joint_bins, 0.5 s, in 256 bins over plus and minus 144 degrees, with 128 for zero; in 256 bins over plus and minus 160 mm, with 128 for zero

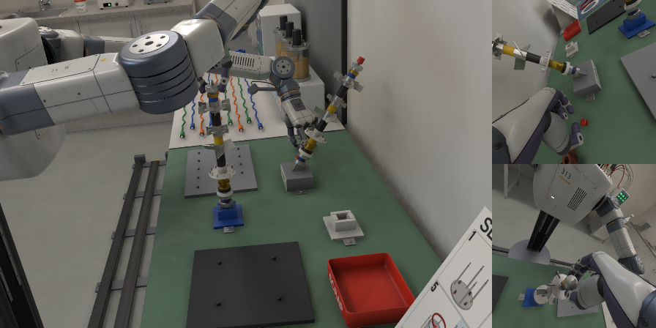R joints 97 11 -78 70 130 -105 -86, 476 19 323, 0 0 -100, -91 41 0, 23, tips 15 29 124, 24 68 125, 6 66 125, -10 40 64, -21 39 57. L joints 74 33 -87 38 124 -64 -78, 689 282 42, 0 0 -100, -34 94 0, 9, tips 17 -30 107, 18 -64 108, 7 -43 74, -10 -40 66, -21 -39 59. Torso joints 653. Camera 491 -976 612, 3 90 -43, 99 -8 -9

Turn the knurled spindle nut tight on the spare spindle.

129 138 126 141 126 148 154 19 129 132 126 127 125 127 128 126 127 128 128 125 128 129 125 128 128 128 128 128 128 128 24 128 128 128 128 128 128 128 128 128 128 128 128 128 128 128 127
